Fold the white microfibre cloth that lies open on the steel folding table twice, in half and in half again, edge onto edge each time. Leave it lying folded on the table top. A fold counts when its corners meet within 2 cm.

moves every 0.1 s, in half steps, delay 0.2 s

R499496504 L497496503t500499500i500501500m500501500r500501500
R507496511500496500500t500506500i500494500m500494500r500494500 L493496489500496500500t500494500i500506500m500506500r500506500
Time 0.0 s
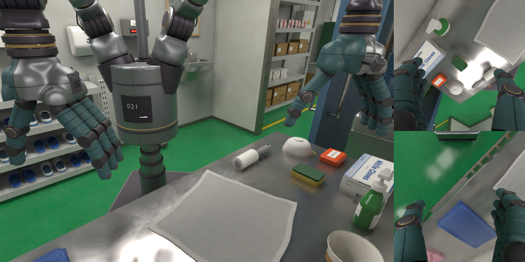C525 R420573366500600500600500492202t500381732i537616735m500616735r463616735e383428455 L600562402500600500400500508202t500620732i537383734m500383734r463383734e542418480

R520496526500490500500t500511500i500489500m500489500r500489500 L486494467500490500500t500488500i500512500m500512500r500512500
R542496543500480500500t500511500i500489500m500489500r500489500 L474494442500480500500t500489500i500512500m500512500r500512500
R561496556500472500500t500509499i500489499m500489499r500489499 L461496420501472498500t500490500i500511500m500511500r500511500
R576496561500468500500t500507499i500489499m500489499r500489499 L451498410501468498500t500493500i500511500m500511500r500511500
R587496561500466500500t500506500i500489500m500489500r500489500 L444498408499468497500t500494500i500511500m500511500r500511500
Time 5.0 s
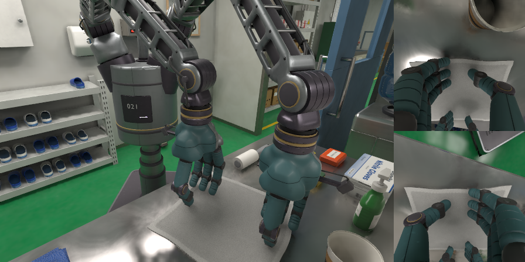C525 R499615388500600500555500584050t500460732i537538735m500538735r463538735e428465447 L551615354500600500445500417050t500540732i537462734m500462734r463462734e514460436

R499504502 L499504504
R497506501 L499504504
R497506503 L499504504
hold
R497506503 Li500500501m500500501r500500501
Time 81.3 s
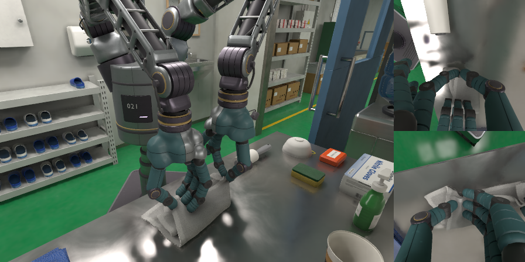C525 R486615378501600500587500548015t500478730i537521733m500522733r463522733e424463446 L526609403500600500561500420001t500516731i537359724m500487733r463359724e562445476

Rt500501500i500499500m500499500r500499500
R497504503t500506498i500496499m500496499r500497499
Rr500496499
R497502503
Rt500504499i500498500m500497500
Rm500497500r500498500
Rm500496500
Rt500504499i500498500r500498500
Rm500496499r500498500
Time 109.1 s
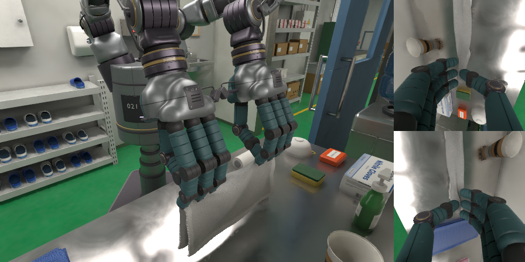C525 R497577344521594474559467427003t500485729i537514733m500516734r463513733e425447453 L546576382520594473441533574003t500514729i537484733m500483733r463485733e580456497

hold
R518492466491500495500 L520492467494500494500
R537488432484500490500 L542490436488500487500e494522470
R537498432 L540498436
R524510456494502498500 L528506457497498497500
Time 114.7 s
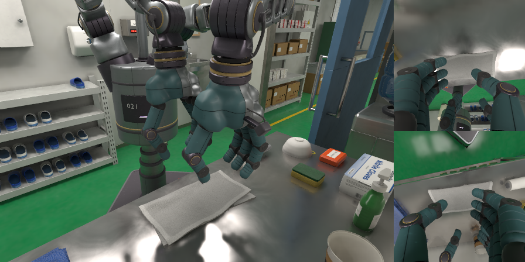C525 R489583398507600494585497553071t500449732i537548734m500548735r463548734e407431456 L516582370498599511415504448070t500551732i537452735m500452735r463452735e563480462

hold
R497496503499500497500
hold
hold
R486496491t500503500i500497500m500497500r500497500 L518496504498500499500t500497500i500503500m500503500r500503500
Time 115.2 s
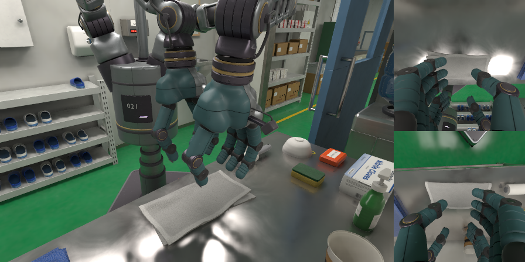C525 R492583398506599492578500562071t500449732i537548734m500548735r463548734e410432456 L514582369494599509422501438070t500551732i537452735m500452735r463452735e565481463

R473496475502500501500t500509500i500492500m500491500r500492500 L542496508496500499500t500491500i500509500m500508500r500509500
R462496452504498501500t500513500i500488500m500488500r500488500 L564496523494498498500t500487500i500512500m500512500r500512500e535498540
R459498430505498504500t500513500i500488500m500488500r500488500 L573496539493496495500t500487500i500512500m500512500r500512500e544496554
R467498414505498504500t500513500i500488500m500488500r500488500 L568496554495496496500t500487500i500513500m500512500r500513500
R478500407503498503500t500504499i500499500m500498500r500499500 L552496561495498496500t500496499i500502500m500502500r500502500
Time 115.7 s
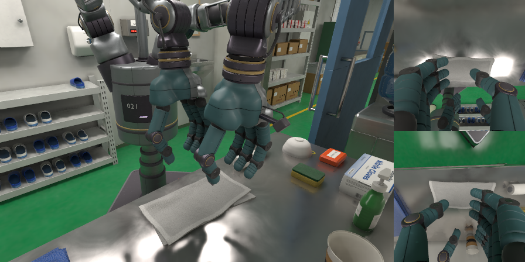C525 R487583390505600493578500563053t500458732i537539735m500539735r463539735e406437452 L525583372496600506422500437053t500542732i537461735m500461735r463461735e572478472

R493510406501498503500t500511497i500495499m500494499r500495499 L533506567497498497500t500489496i500506498m500506498r500506498e535488557
R508524412t500503500i500496500m500496500r500496500 L516520567499498497500t500497500i500503500m500504500r500503500e528502546
R517546421497500501500t500508498i500495499m500495499r500495499 L505542557499498497500t500493498i500505499m500504499r500505499e521516531
R519566435497500501500t500499501i500500501m500499500r500500501 L497560545t500487496i500508498m500507498r500508498e515530516
R518578455t500502500i500499500m500498500r500499500 L492572533t500502501i500499500m500499500r500499500e508540501
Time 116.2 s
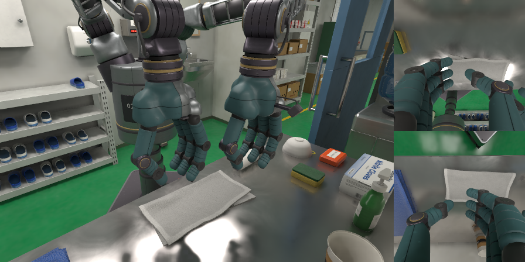C525 R484586365503600499576499565031t500470731i537530734m500529734r463530734e413462442 L536586388499600500423499436031t500530731i537470734m500470734r463470734e582474489

R512578472t500508498i500495499m500495499r500495499 L494572523503500499500t500497500i500502500m500502500r500502500e505546493
R506562489t500498501i500499500m500500501r500499500 L495558513t500508504i500497502m500498502r500497502
R503540499 L496536505t500505502
R499518504m500503501 L497516503
R499504504
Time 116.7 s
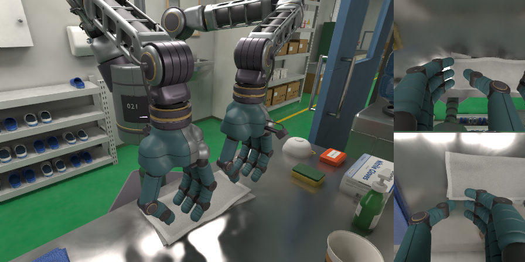C525 R488604356502600500576498565023t500475730i537526734m500526734r463526734e421482441 L535604394500600500424500435025t500526730i537473734m500473734r463473734e584482489

hold
hold
L499496502
hold
hold
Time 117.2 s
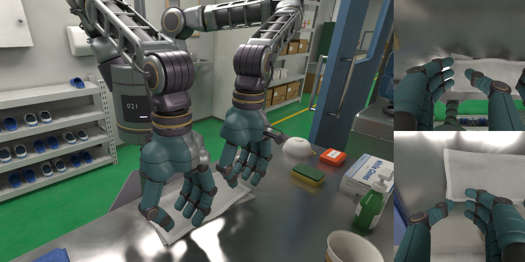C525 R488607355502600498576500565031t500469732i537528734m500529735r463528734e421482441 L535607395500600501424501435031t500531732i537472735m500472735r463472735e583483488

R497494503
hold
R497496503
hold
hold
R495514507 L497516501
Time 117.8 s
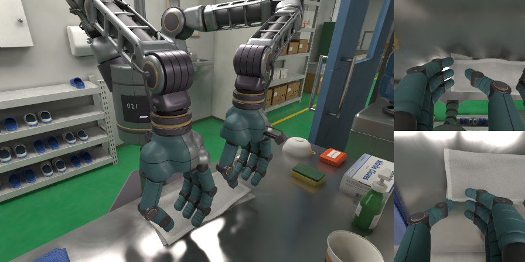C525 R488607355502600498576500565031t500469732i537528734m500529735r463528734e421482441 L535607395500600500424500435031t500531732i537472735m500472735r463472735e583483488

R492530510 L499534502e500532494
R492536510 L499536502e500536494
R494524506 L500526500
R495510507 L500510500498500499500
L497500503
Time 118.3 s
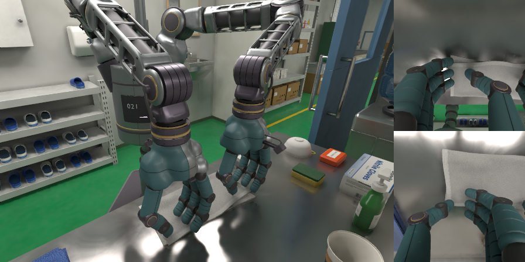C525 R487615357502600498576500565031t500469732i537528734m500529735r463528734e421485440 L535614394500600501424501435031t500531732i537472735m500472735r463472735e583488487

hold
hold
hold
hold
L499496502
R497500503 L499498502
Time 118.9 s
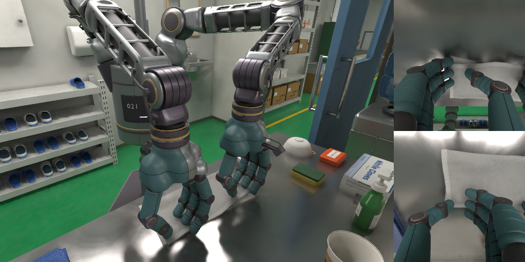C525 R487615357502600498576500565031t500469732i537528734m500528735r463528734e420485440 L535615394500600500424500435031t500531732i537472735m500472735r463472735e583489487

R497502501 L499500502
R499504502 L497502501
R499502504 L497502501
L497502501
hold
hold
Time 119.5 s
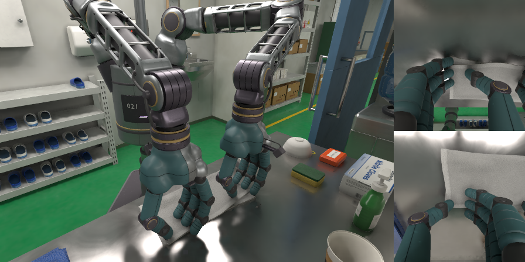C525 R487616357502600498576500565030t500469732i537528734m500528735r463528734e421486440 L535616394500600500424500435031t500531732i537472735m500472735r463472735e583489487

Rt500502500i500498501m500497500r500498500 Lt500498500i500503500m500503500r500503500
R499500504t500502499i500499500m500498499r500499500 L497500501t500498499i500502499m500501499r500502499
R501502504t500507498i500497499m500496499r500497499 L496500501t500493498i500504499m500503499r500504499
R501502504t500511496i500495498m500494498r500495498 L494500500t500489496i500506498m500505498r500506498
R500500506 L494500500m500505499
R500500506t500507498r500496499 L496500501t500492498
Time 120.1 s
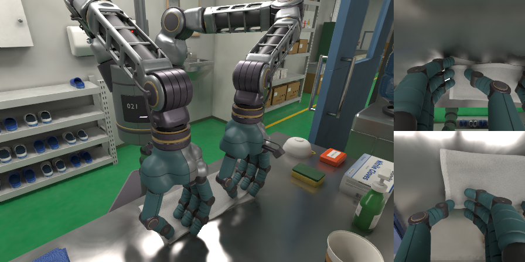C525 R487616357502600498576500565025t500473731i537525734m500526734r463526734e421486440 L535616394500600500424500435025t500528731i537475734m500474734r463475734e583489487

R501500504t500504499i500498500m500497499 L496500501i500502500m500503500r500503500
Rt500503500i500498500m500497500r500498500 L494500498t500496500i500502500
R501500504r500498500 L494500498i500503500m500502500r500502500
R501500504t500502500m500498500 L494500500t500497500m500502500r500502500
R500500506t500502500i500498501m500497500r500498500 L496500501t500497500i500503500m500503500r500503500
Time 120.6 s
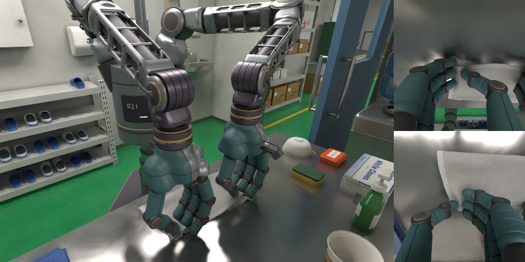C525 R488617358502600498576500565010t500482728i537520732m500521733r463521733e422486440 L534617393500600500424500436010t500518728i537480733m500480733r463480733e582490485

R500500506t500503500r500498500 L494500500
R501502504r500498500 L494500498t500497499i500503500m500503500r500503500
R501502504i500499500m500498500r500498500 L494500498m500503500
R502500507t500503499i500499500m500498500r500497500 Lt500497500i500502500r500502500
Rm500498500 L496500501i500502500r500502500
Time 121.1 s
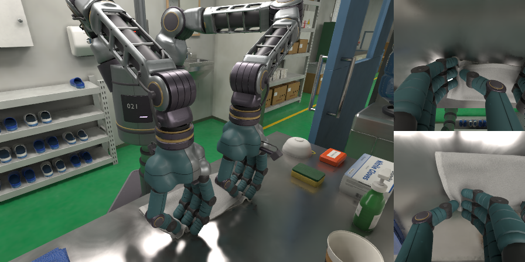C525 R489617359502600498576500565006t500484728i537517732m500518732r463519732e422486440 L533617392500600500424500436004t500515728i537484733m500482733r463484733e582490485

Ri500500501m500498500 Lm500503500
Rt500504499i500500501 Lt500497499i500502499r500502500
Rm500498500r500499500 Lm500504499r500502500
R497500503 L497500503i500502500
R492490510495498496500t500502500 L492490510495500496500t500498500i500501501m500503500
R490482517490498492500m500498500 L487482519490500492500t500499500i500500501r500500501e506486513
R487478519490500492500t500501500r500500501 L482480521490500492500e513516522
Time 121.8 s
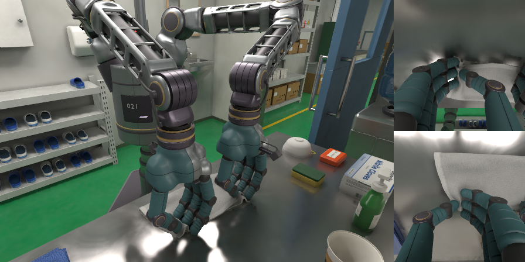C525 R490617359502600498576500565004t500485729i537515732m500517733r463516732e422485441 L533617392500600500424500436002t500513728i537487732m500483733r463487732e582490484

R488480515494500494500 L488484515491500495500m500503499e515558522
R494484511496500494500 L495488509495500496500r500501500
R495486509496500494500 L491490507495502496500m500503499
R492486510496500494500 L487488508496502494500t500499500e509664535
R490484511496500494500t500501500 L494484511494498494500e501734549
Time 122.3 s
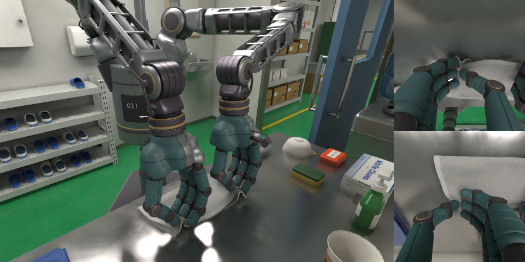C525 R488613362508599490576501565004t500485729i537516733m500517733r463516733e414470440 L530613396506600493423500436002t500514729i537487733m500483734r463486733e585493490

R492488512496500494500 L504482512494496494500e494704547
R495482509495500496500 L507478511492494493500e488636534
R491486514495500496500 L497488514492496493500e488576517
R488480515492500493500 L488484515491500488500e481576510
R482474521488500487500 L482476521486500485500i500501500e469604515
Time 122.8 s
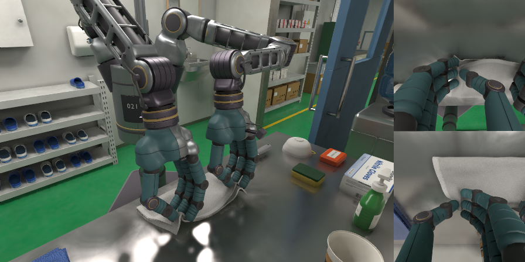C525 R486610364513598484576500565004t500484729i537516733m500517734r463516733e408459442 L529610398510599486424499435002t500514729i537487733m500484734r463487733e585528500

R480466527484498486500 L481470525485498484500e464610519
R481464529484498486500 L482466527483498481500e464590513
R483466530486500486500e495444526 L482468527485500482500e468570508
R478470531488502487500 L480470525485500484500e473554505
R477468530487502489500 L480468525486500485500e476544502
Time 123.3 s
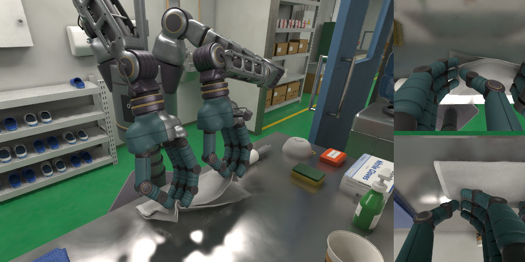C525 R483604369524593472576500565004t500484729i537516733m500517734r463516733e404444448 L526604402521594474424499435002t500514729i537488733m500484734r463487733e579549505

R477468534487502489500 L480466527486502485500e477536500
R473460535489506494500 L480460525490506488500
R464454534496510501500 L479454522496510494500
R464456530501514504500 L480454514501512498500e516464485
R467464522501514503500 L485462505503512499500e520460486
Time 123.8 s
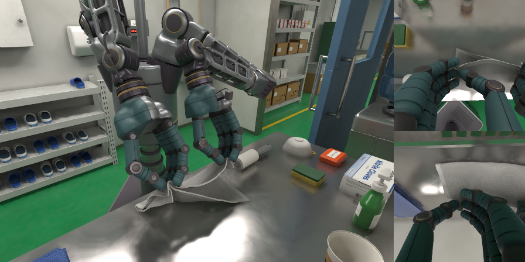C525 R477595377534585459578499563004t500484729i537516733m500517734r463516733e420426464 L521595408531586461422500438002t500514729i537488733m500484734r463487733e574559508

R481478517501510503500 L492476499502510501500e513474494
hold
R499498502 L499496502502500501500
hold
hold
